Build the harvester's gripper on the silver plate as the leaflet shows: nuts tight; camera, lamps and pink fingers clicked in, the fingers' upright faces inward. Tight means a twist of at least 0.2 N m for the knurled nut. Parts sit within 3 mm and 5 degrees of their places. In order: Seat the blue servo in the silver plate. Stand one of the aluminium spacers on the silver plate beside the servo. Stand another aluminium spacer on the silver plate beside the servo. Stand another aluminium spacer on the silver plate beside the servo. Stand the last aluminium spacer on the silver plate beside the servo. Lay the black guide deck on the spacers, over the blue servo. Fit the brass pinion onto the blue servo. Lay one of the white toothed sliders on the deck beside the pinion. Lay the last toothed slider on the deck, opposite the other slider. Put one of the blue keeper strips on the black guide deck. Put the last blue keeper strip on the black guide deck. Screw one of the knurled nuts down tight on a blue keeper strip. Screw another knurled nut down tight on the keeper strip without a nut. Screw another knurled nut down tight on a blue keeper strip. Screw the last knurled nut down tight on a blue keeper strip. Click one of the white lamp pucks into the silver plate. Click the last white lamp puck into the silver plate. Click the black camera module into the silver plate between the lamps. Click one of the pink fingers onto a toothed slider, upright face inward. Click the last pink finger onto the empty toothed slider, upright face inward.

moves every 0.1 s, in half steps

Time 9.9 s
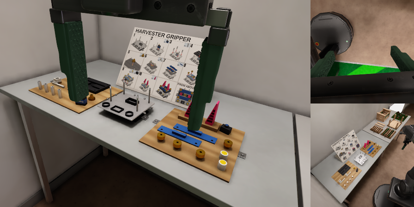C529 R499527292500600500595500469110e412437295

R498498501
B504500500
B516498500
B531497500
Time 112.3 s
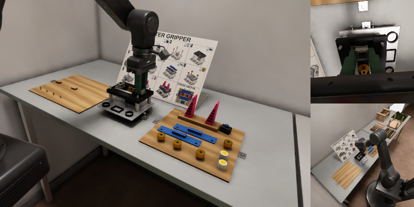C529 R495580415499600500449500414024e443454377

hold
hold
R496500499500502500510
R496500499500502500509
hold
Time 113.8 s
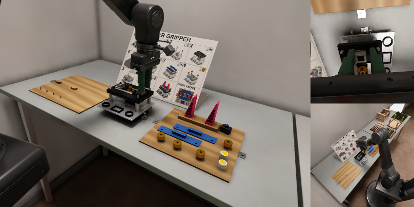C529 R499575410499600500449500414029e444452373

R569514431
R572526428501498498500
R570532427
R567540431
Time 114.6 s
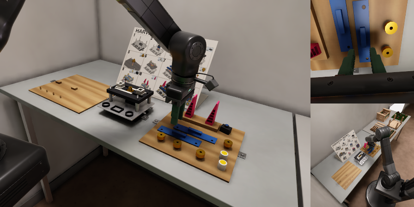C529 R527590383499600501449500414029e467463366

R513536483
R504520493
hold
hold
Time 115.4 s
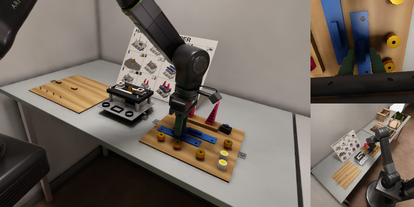C529 R530598381500600500449500414029e471467367

R498518499
R498512499
R498504499
hold
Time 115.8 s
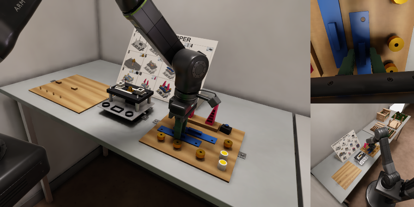C529 R530600381500600500449500414029e473469368

hold
R499500498498500499472
hold
R498498499
hold
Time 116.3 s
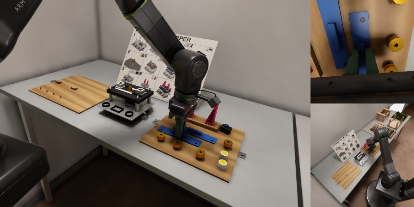C529 R530600381500600499449500414011e473469368

hold
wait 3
R496478499
R496456499
R489432503
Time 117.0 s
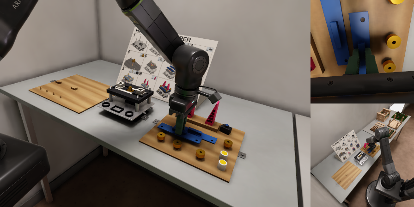C529 R530596381500600500449500414011e471467367

R478420510
R457416525
R438422538
R423438548
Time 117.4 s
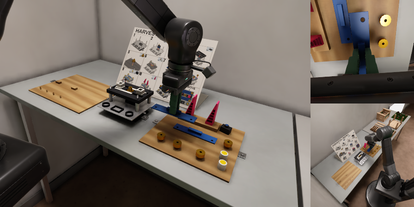C529 R521579386500600500449500414011e458456365

R415454554
R410468556
R407478558
R407488559
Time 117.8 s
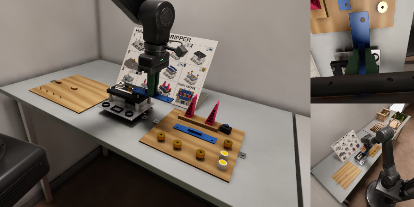C529 R503572398500600499449500414011e444449366

R407496559
R415506552
R428510543
R448516532
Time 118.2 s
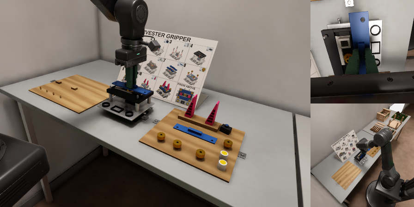C529 R485573410500600499449499414011e434447370

R464518522
R480512511
hold
hold
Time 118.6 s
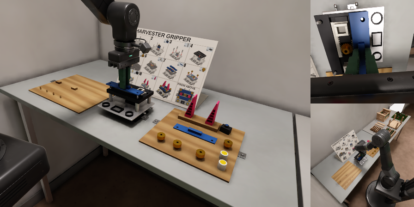C529 R480575413500600499449499414011e433448373

hold
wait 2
R498500499
R498502499
R498506499
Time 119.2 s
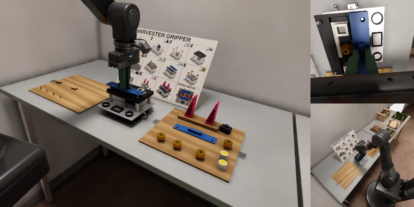C529 R480576413500600500449500414011e433448373

R498510499
R498510499
R499510498
R499510498
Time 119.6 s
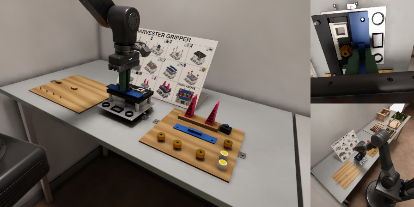C529 R480578413500600499449499414011e434449374

R499510498
R498508499
R498504499
hold
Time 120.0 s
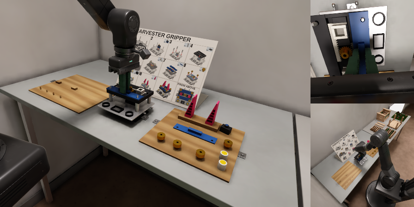C529 R480580413500600500449500414011e435450376

hold
R499498498500502500510
R499498498500502500509
R499498498500500500500
hold
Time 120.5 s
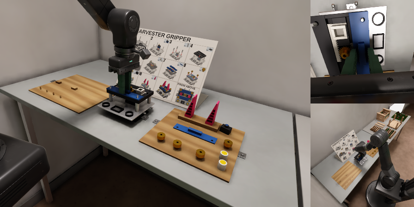C529 R480580413500600499449499414020e435450376

hold
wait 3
R501482498500500500508
R507466496
R527464487
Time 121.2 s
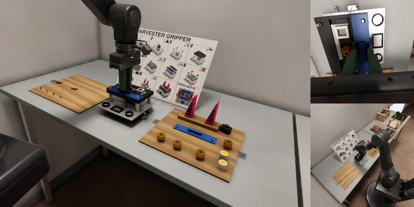C529 R482575413500600499449499414028e434449374

R547472477
R568488468
R584500463
R590514458
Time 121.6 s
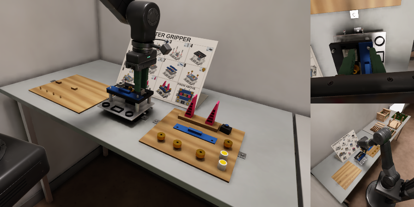C529 R497574406499600499449499414028e441450371

R590520458
R589526460
R587530460501500498500
R586534459
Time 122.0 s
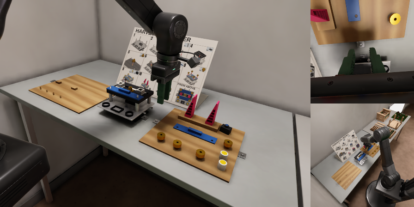C529 R517580397500600500449500414028e454456370

R585534461
R583536462
R578538463
R568538468
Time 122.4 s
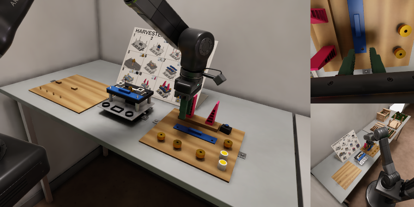C529 R535588389500600500449499414028e468466369

R558536474
R541532481
R525526487
R511514493
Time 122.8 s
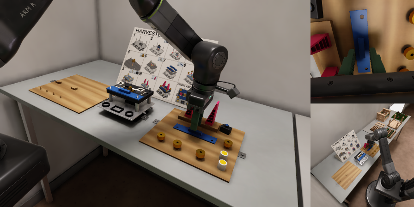C529 R543595386500600500449499414028e477473369

hold
hold
hold
R498506499
R498514499
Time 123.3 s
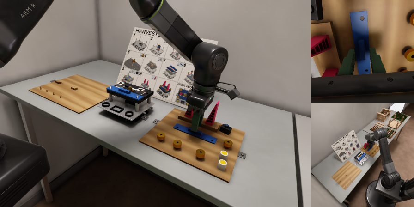C529 R543596386500600500449500414028e477474369

R498518499502498499500
R498518499
R498512499500500500500
R498506499
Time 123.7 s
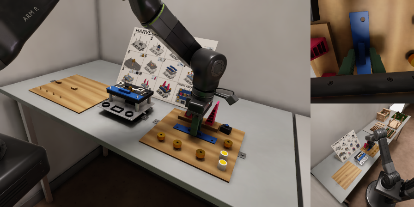C529 R544600386500600500450500414028e479476369

hold
hold
R498498499500500500472
hold
hold
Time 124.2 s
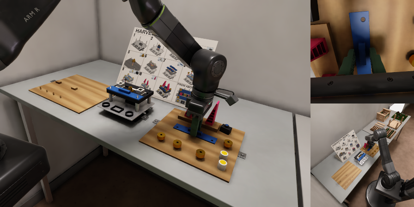C529 R544600386500600500450500414020e479477370

hold
hold
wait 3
R496478499
R496456499
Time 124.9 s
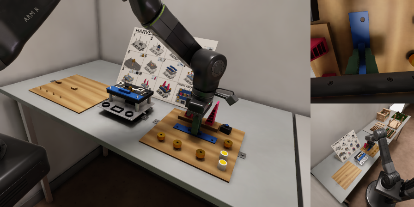C529 R544599386500600500450500414011e478476369

R491432503
R483424509
R477430514500492500500
R476446516500482500500
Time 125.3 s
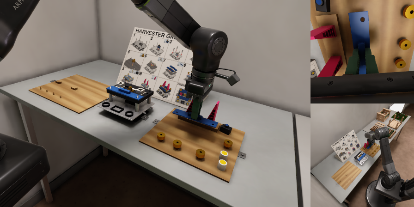C529 R541584388501600500452501413011e471467367

R476460516500472500500
R479468514500462500500
R474472515500454500500
R471470518500450500500
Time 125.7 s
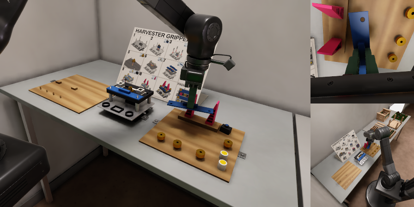C529 R536577392501600500477500403011e466463367

R468468522500444500500
R465470525499440502500
R463472526499438502500
R461474526500436500500
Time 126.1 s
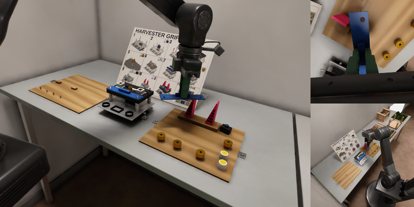C529 R529571397500600500520500402011e460459368

R461474526500436500500
R460478528500436500500
R462480528500438500500
R460482528500438500500
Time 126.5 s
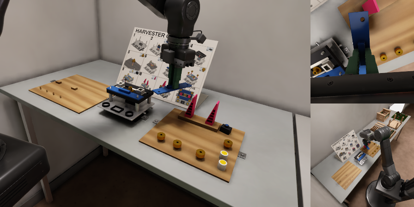C529 R521567403500600500563500422011e453455369

R460484528502436501500
R460486528502436501500
R458488527500436500500
R458490529500436500500
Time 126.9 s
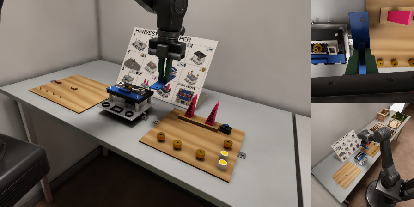C529 R513564409500600500592500460011e447452370

R458492529500438500500
R458494529500438500500
R458496529500436500500
R458498529500436500500
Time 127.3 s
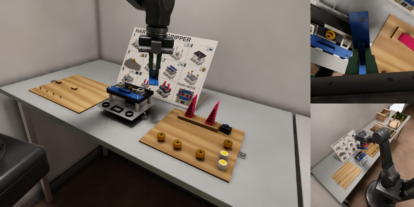C529 R504563416500600500600500507011e443451372

R458502529502436501500
R457506531502436501500
R460510530501438498500
R461516526501442498500
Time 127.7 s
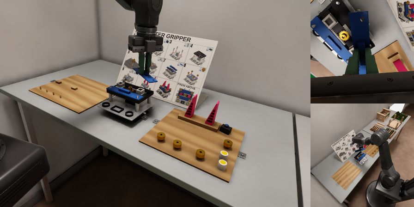C529 R496565423500600500586500552011e439451375

R466520523500446500500
R471522518500452500500
R479524513500458500500
R485526508502464501500
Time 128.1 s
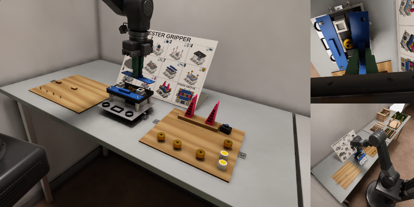C529 R490570427500600500561500579011e437452379

R490528505502476501500
R493526504500488500500
R496516501
hold
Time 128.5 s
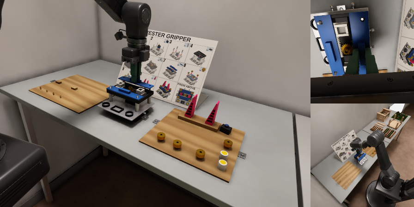C529 R489575428500600500551500586011e438454381

hold
hold
R499500498500498500500
hold
R499504498
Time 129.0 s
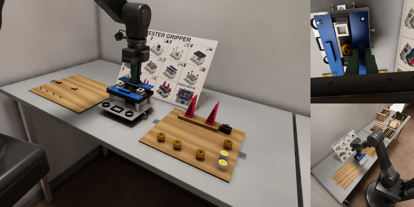C529 R489576428500600500551500586011e438454381

R498508499501500498500
R498510499
R499508498
R499508498
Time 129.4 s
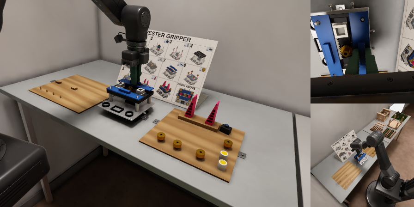C529 R489578428501600500551499586011e439455382

R499510498
R498510499
R498506499
hold
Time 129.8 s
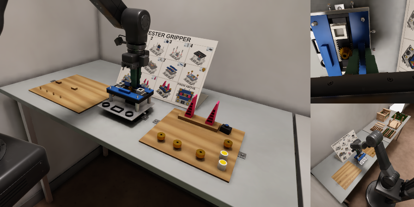C529 R489580428501600500551499586011e439456383

hold
R499500498500500500510
R499500498500500500509
hold
hold
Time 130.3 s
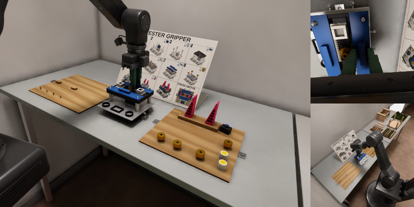C529 R489580428500600500551499586020e439456384

R498498499
hold
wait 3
R499480496500500500522
R503464489
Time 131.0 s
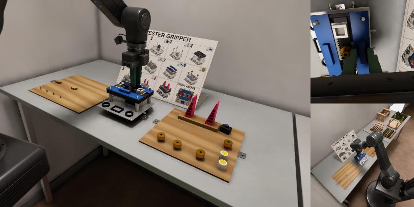C529 R489577428501600500551500586020e439456383

R513458471
R522466448500496500500
R533482426500486500500
R539498414500478500500
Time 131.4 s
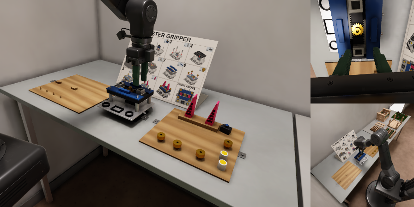C529 R495572415500600500544499590042e439451375

R543512406500472500500
R544520405500468500500
R543528406500466500500
R541534408498466499500
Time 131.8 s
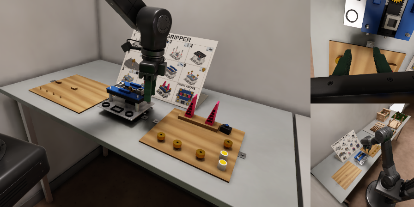C529 R504577395500600501522499598042e446451368

R540538410499468498500
R537542413499468498500
R531546426500472500500
R524546442500478500500
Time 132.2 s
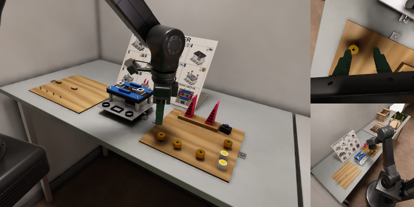C529 R512587378500600501500499600042e456454363

R516542461498484499500
R509534478499490498500
R503520490
hold
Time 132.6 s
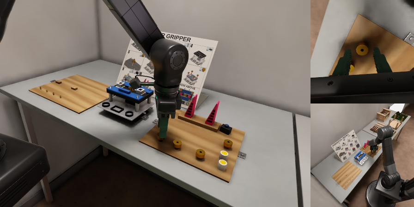C529 R514593374500600500494500600042e462458363

hold
hold
R498508499
R498518499
R498522499
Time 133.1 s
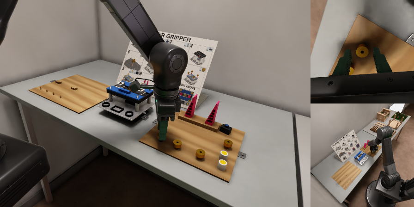C529 R514596374501600500494500600042e464460364

R498520499
R496514499
R498506499
R498500499500500500500
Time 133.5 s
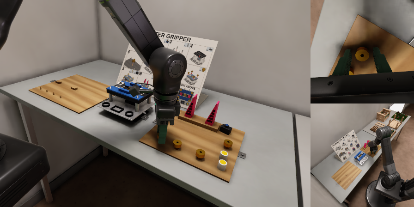C529 R514599374500600500494500600042e466461365

R498498499500500500460
R498498499500500500460
R498498499500500500460
R498498499500500500466
hold
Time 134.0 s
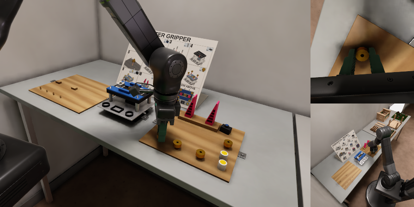C529 R514599374500600500494500600025e466462365

hold
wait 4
R498480499
R495456503500496500500
R487434515500488500500
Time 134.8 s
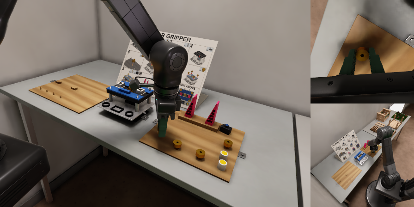C529 R514593375500600500492500600025e463459364

R479424529500480500500
R466424550500474500500
R456432568500470500500
R448444580500470500500
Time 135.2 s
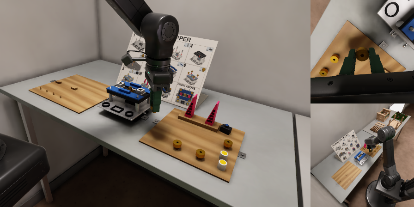C529 R506578387501600500472500596025e450451363

R447456586502470501500
R444468589502468501500
R441474591499468502500
R440482593499468502500
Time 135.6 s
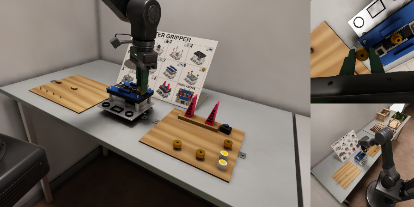C529 R494571407500600500451501587025e440448368

R442488593502470501500
R442494593502470501500
R443498591500470500500
R448504582500474500500
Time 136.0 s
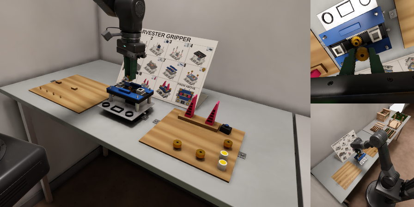C529 R482570427501600499433501574025e434450377

R454508570502478501500
R466514550502486501500
R477516533502494501500
R489512515
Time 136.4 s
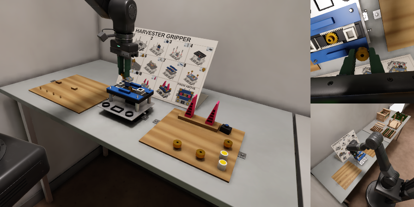C529 R476574437500600500426500568025e431453384

R496502505
hold
R499498498500498500500
hold
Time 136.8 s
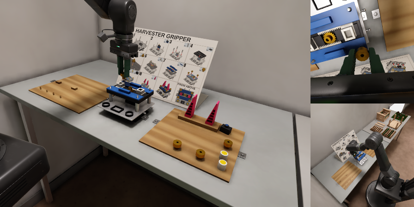C529 R476574437500600500426500567025e431453384

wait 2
R501500498
R501502498500502500500
R498506499
R498508499
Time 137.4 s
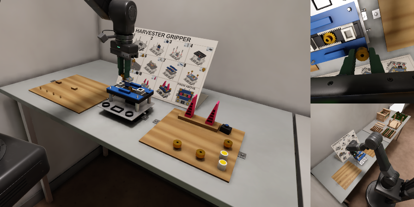C529 R476575437500600500426500568025e431454385

R499510498
R499510498
hold
hold
